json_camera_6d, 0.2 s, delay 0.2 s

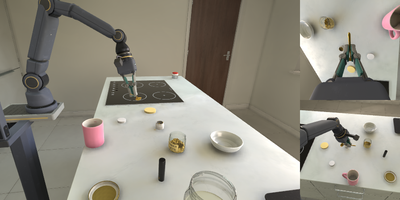R -70 -30 720, 23 97 11, -97 21 15, 4. Camera 1340, 2 -93 -36
{"arm": {"position": [-0.070, -0.030, 0.720], "rotation": [-0.125, 0.136, -0.983, -0.966, 0.211, 0.152], "gripper": 0.004}}

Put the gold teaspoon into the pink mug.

{"arm": {"position": [-0.153, -0.022, 0.674], "rotation": [-0.174, -0.005, -0.985, -0.978, 0.119, 0.172], "gripper": 0.000}}
